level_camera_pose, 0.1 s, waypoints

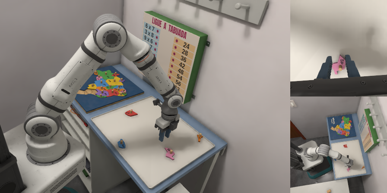R 167 745 768, 0 100 0, 73 0 68, 30. Camera 1580, 6 57 82, 99 -10 0
R542686442500600500573500568030

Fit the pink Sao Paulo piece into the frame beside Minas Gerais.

R551690433501600500572499570030
